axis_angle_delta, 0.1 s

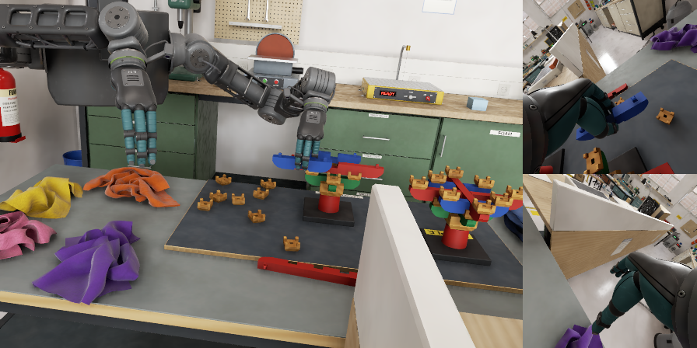R 636 5 304, 0 0 -100, 100 0 0, 96, tips 15 -12 123, 21 106 124, 4 106 125, -13 107 122. L 447 431 186, 0 -1 -100, -87 50 -1, 15, tips 15 -29 124, 24 -59 126, 6 -60 125, -10 -43 55. Base. Camera 1426 -105 549, -86 37 -34, 37 93 7

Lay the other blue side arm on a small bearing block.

right position: 0.0 0.0 0.0
left position: 0.7 5.5 1.1; rotation: 0.99 0.11 0.03 0.1; gripper: 0.0; thumb: 0.1 -1.3 -0.4; index: -0.1 0.6 -0.2; middle: 0.0 0.6 -0.2; ring: 0.0 0.0 0.0
base: 0.0 0.0 0.0
